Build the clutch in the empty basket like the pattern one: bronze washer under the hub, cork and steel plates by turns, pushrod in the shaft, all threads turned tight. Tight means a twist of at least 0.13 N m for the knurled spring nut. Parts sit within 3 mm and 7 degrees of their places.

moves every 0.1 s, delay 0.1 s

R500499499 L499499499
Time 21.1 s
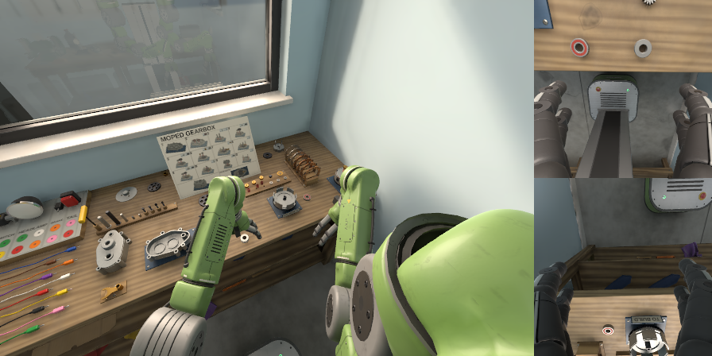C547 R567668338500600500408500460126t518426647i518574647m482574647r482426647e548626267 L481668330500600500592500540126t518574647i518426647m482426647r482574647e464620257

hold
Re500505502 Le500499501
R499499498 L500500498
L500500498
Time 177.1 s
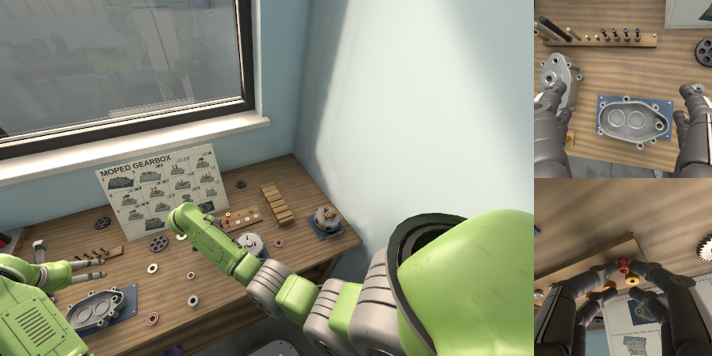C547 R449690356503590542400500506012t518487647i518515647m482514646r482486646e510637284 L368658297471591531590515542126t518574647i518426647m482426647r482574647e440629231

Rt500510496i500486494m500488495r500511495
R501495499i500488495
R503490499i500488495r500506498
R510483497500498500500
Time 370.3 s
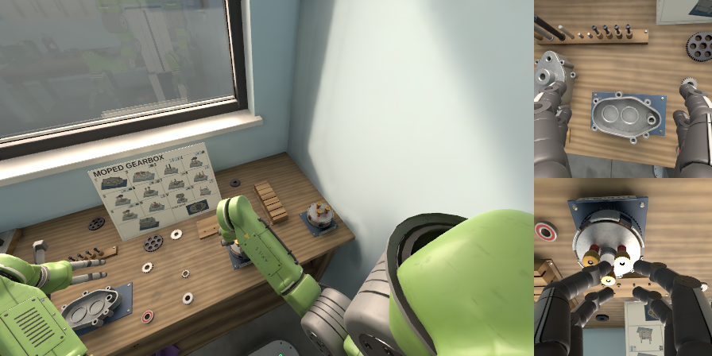C547 R479672337485595527412500452025t518479646i518520646m482519646r482480646e538629265 L367659297471591531590515542126t518574647i518426647m482426647r482574647e441627230

R497500495500441500500e499500507
R498500494500441500500
R499499494500440500500e491495518
R501500493500440500500e489492523 Le500501500
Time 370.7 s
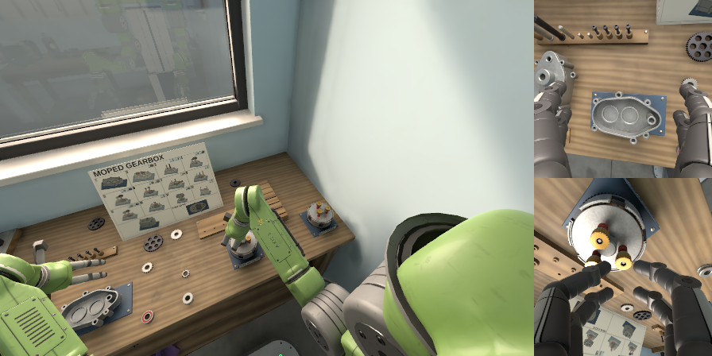C547 R477672334470595507479500402025t518479646i518520646m482520646r482480646e539628267 L367659297471591531590515542126t518574647i518426647m482426647r482574647e440628231

R502500493500440500500e487492525
R503499494500440500500
R504499495500441500500e483483526 Le500501500
R505499496500441500500
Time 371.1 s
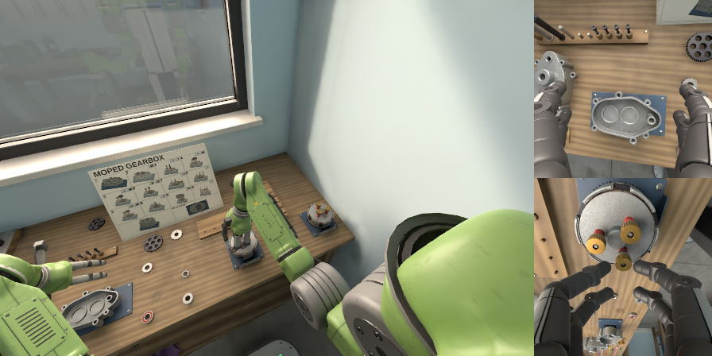C547 R477672331476595480561500421025t518479646i518520646m482520646r482480646e534624277 L367659297471591531590515542126t518574647i518426647m482426647r482574647e440628230

R506499496500441500500
R507499497500440501500
R507499498500440501500e482483513
R507499499500440500500
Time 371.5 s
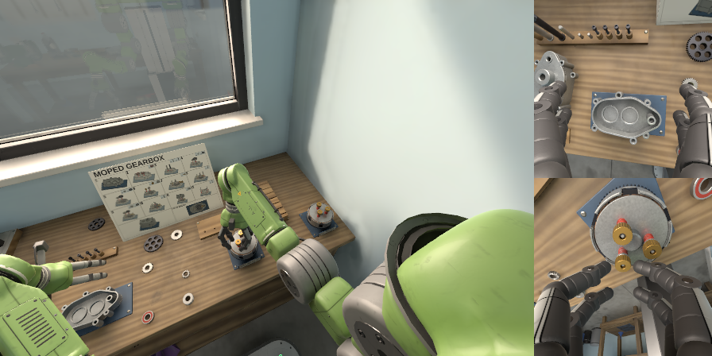C547 R481672330498595468600500495025t518479646i518520646m482520646r482480646e527614285 L367659297471591531590515542126t518574647i518426647m482426647r482574647e441629230

R506500501500441500500e485495503 Le501497500
R506501503500441500500e488500497
R505504503500443500500e492504493
R504503503500451500500
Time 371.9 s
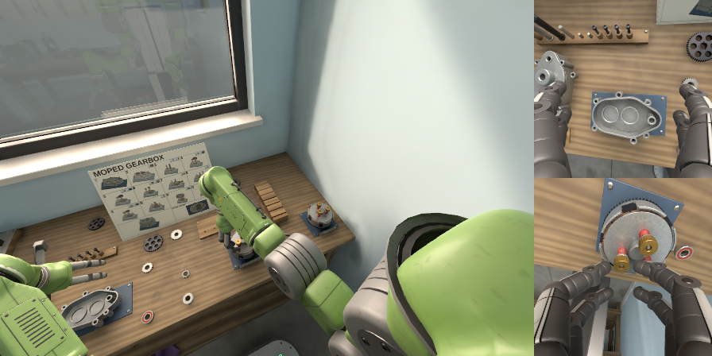C547 R484673331523595478569500572025t518479646i518520646m482520646r482480646e521611287 L368659297471591531590515542126t518574647i518426647m482426647r482574647e441628230

R503503502500463500500
R502502501500480501500
R501502500500493501500i500502501
Ri500503501
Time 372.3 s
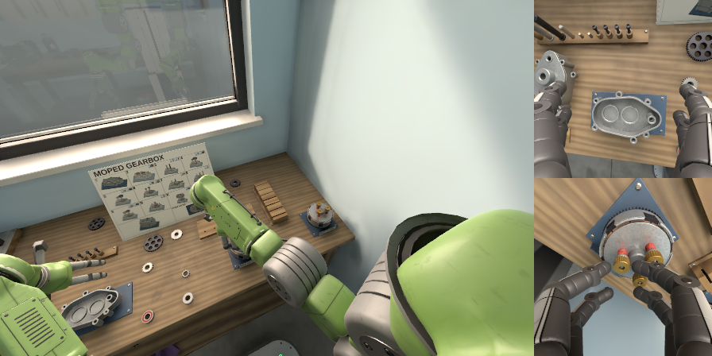C547 R484673333530595490531500595023t518479646i518518645m482520646r482480646e520609284 L367659297471591531590515542126t518574647i518426647m482426647r482574647e441627231

Ri500504501
Rt500502500i500501501m500498500r500502500
R500501500500501500500t500504500i500498501m500496500r500504500
R500501500500504500500t500504500r500504500
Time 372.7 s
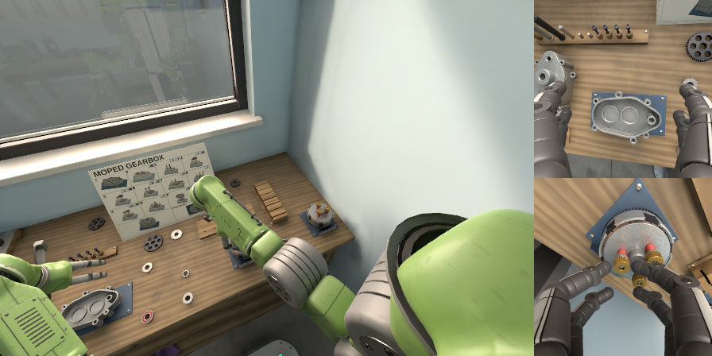C547 R484673332530595491530500595021t518480646i518517645m482520646r482480646e520609283 L367659297471591531590515542126t518574647i518426647m482426647r482574647e441627231

R500501498499513500500t500504500i500497501m500496500r500504500
R500501497499524500500t500499500i500497501m500496500r500504500e499507507 Le500499500
R500501496500539500500t500504498i500494498m500494498r500506498
R499500495500553500500t500513494i500481491m500482491r500518491
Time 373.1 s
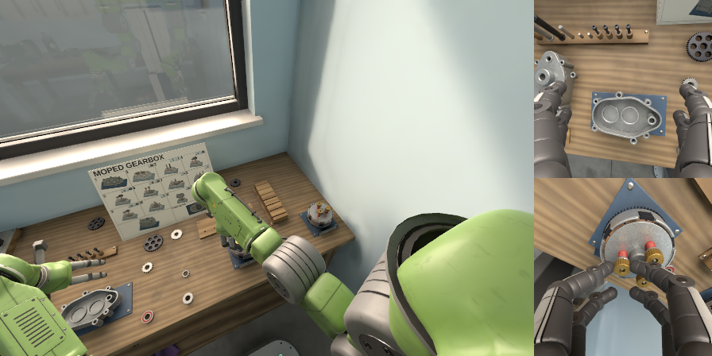C547 R484673332527595484553500585016t518482646i518515647m482515646r482485646e520610285 L368658297471591531590514542126t518574647i518426647m482426647r482574647e441627230

R497500495500559500500t500522489i500471483m500472484r500528484e509509507
R496499496500561501500t500521490i500470483r500524486e513510502 Le499499501
R495499497500561501500t500521491i500470483m500480489r500520489
R495499498499561500500
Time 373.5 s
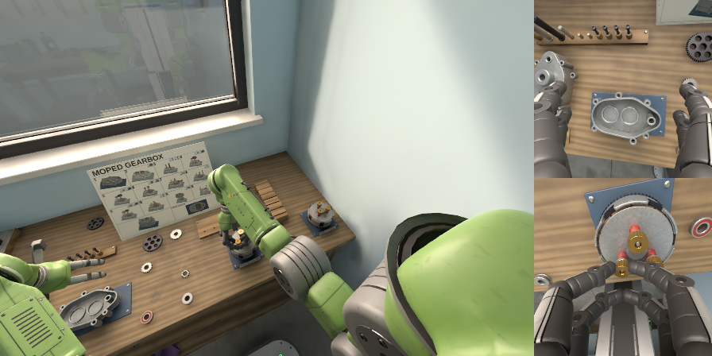C547 R481673330505595470599500516011t518486645i518513645m482505641r482495641e523613286 L367657297471591531590515542126t518574647i518426647m482426647r482574647e441626230

R495499498499560500500t500519491i500471484
R494499499500560500500t500518491i500472485m500482490r500518490
R494499501500560500500t500516493i500474487m500484492r500517492
R495499502500561501500i500475488m500485493r500515493
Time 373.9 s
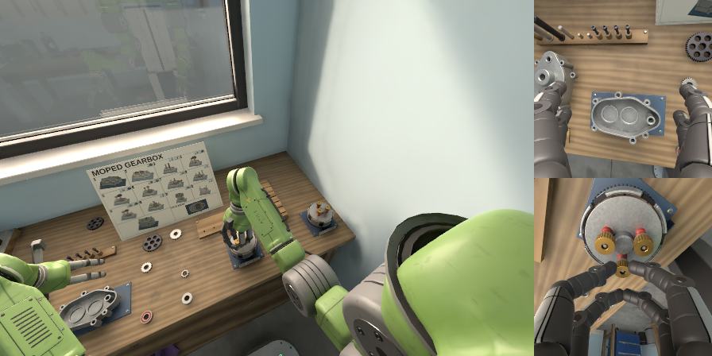C547 R478673331480595476575499434011t518487645i518513645m482505642r482495642e530627282 L367657297471591531590515542126t518574647i518426647m482426647r482574647e440626230

R495499503500560501500t500515493i500476488m500486493
R496500505500560500500t500514494i500477489m500486493r500513493
R497500506500560500500t500513494i500478490m500487494r500512494
R498499506501561500500i500478490m500488494e507510481
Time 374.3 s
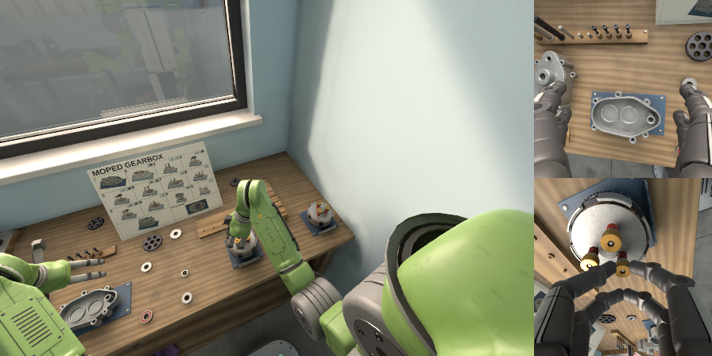C547 R477673334469595500497499400011t518486645i518514646m482506642r482495643e534640274 L367657297471591531590515542126t518574647i518426647m482426647r482574647e440626230

R500500506501561500500t500512495i500479491m500489495r500511495e504507485 Le500498500
R501500506501560500500
R503500506501560500500
R504500505501560500500
